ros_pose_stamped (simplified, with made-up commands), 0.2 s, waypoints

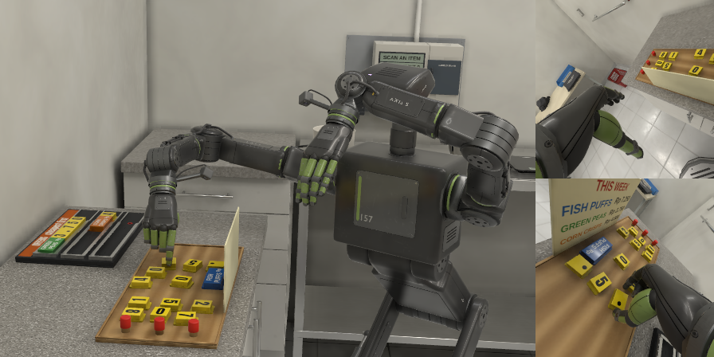R 490 -347 36, -1 1 -100, 78 62 0, 27, tips 15 17 124, 15 76 125, 6 43 74, -10 41 66, -21 39 60. L 427 -8 238, 0 0 -100, -100 0 0, 96, tips 15 12 123, 21 -106 124, 4 -106 125, -13 -107 122, -28 -104 102. Base. Camera 1713 714 671, -81 -53 -27, -55 83 3
right_pose: {position: {x: 0.4900, y: -0.3473, z: 0.0360}, orientation: {x: -0.436, y: -0.900, z: -0.003, w: 0.007}}
right_gripper: {position: 0.0272}
right_thumb: {thumb_x: 0.0151, thumb_y: 0.0173, thumb_z: 0.1242}
right_index: {index_x: 0.0153, index_y: 0.0759, index_z: 0.1253}
right_middle: {middle_x: 0.0065, middle_y: 0.0431, middle_z: 0.0737}
right_ring: {ring_x: -0.0097, ring_y: 0.0407, ring_z: 0.0657}
right_little: {little_x: -0.0210, little_y: 0.0387, little_z: 0.0599}
left_pose: {position: {x: 0.4268, y: -0.0084, z: 0.2376}, orientation: {x: 0.707, y: -0.707, z: -0.001, w: 0.000}}
left_gripper: {position: 0.0960}
left_thumb: {thumb_x: 0.0151, thumb_y: 0.0120, thumb_z: 0.1231}
left_index: {index_x: 0.0211, index_y: -0.1057, index_z: 0.1242}
left_middle: {middle_x: 0.0040, middle_y: -0.1062, middle_z: 0.1253}
left_ring: {ring_x: -0.0125, ring_y: -0.1069, ring_z: 0.1215}
left_little: {little_x: -0.0281, little_y: -0.1044, little_z: 0.1022}
base: {forward: 0.0000, left: 0.0000, turn_left: 0.000}

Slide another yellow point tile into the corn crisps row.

right_pose: {position: {x: 0.4898, y: -0.3473, z: 0.0266}, orientation: {x: -0.441, y: -0.897, z: -0.002, w: 0.008}}
right_gripper: {position: 0.0198}
right_thumb: {thumb_x: 0.0151, thumb_y: 0.0223, thumb_z: 0.1243}
right_index: {index_x: 0.0153, index_y: 0.0697, index_z: 0.1253}
right_middle: {middle_x: 0.0065, middle_y: 0.0434, middle_z: 0.0735}
right_ring: {ring_x: -0.0098, ring_y: 0.0408, ring_z: 0.0652}
right_little: {little_x: -0.0208, little_y: 0.0391, little_z: 0.0594}
left_pose: {position: {x: 0.4271, y: -0.0083, z: 0.2375}, orientation: {x: 0.707, y: -0.707, z: -0.001, w: 0.000}}
base: {forward: -0.0004, left: -0.0005, turn_left: 0.000}
